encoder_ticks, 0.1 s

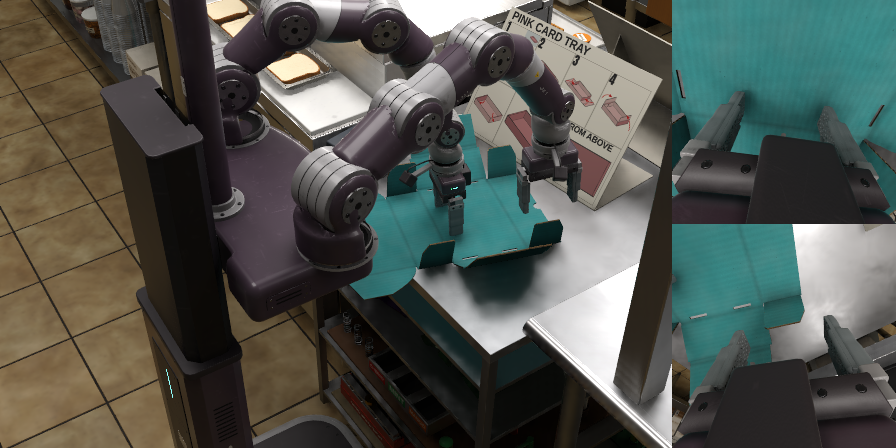R joints -9 65 -7 81 -3 36 -61, 573 -114 124, 8 -2 -100, 95 -30 8, 89. L joints -19 48 41 71 0 16 1, 458 51 22, 6 -2 -100, -30 -96 1, 88. Torso joints 811. Base. Camera -469 -1185 1287, 36 68 -64, 86 -50 -4
1945,2792,1973,2969,2015,2457,1354,89,1830,2596,2514,2852,2053,2233,2065,88,811,0,0,2048

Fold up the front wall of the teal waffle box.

1943,2826,1984,2949,2006,2429,1356,89,1832,2617,2514,2838,2059,2224,2059,88,811,0,0,2048
